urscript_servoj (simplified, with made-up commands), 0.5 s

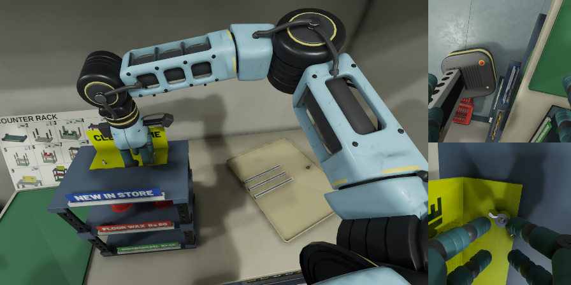R joints 115 23 -108 94 -77 82 87, 496 -67 1211, 15 -7 -99, -93 34 -17, 14, tips 19 -16 131, 19 15 131, -19 16 131, -19 -16 131. L joints 117 103 -117 124 -91 91 13, 332 402 1121, -1 -9 -100, 99 -17 0, 112, tips 19 66 131, 19 -66 131, -19 -66 131, -19 66 131. Torso joints 872. Base. Head -32 44. Camera 123 -41 1576, 61 -38 -70, -53 -85 0
right: servoj([2.0057, 0.3996, -1.8811, 1.6430, -1.3521, 1.4261, 1.5254])
right: rq_move(222)
right: set_thumb([0.019, -0.016, 0.131])
right: set_index([0.019, 0.015, 0.131])
right: set_middle([-0.019, 0.016, 0.131])
right: set_ring([-0.019, -0.016, 0.131])
left: servoj([2.0400, 1.8064, -2.0489, 2.1695, -1.5828, 1.5916, 0.2197])
left: rq_move(0)
left: set_thumb([0.019, 0.066, 0.131])
left: set_index([0.019, -0.066, 0.131])
left: set_middle([-0.019, -0.066, 0.131])
left: set_ring([-0.019, 0.066, 0.131])
set_torso([0.872])
set_base([0.000, 0.000, 0.0000])
set_head([-0.5569, 0.7703])

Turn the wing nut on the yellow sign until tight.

right: servoj([1.9117, 0.4698, -1.7407, 1.6102, -1.2678, 1.5472, 0.1762])
right: rq_move(221)
right: set_thumb([0.019, -0.016, 0.132])
left: servoj([2.0394, 1.8072, -2.0494, 2.1701, -1.5837, 1.5908, 0.2194])
left: set_middle([-0.019, -0.067, 0.131])
set_base([0.000, 0.000, 0.0002])
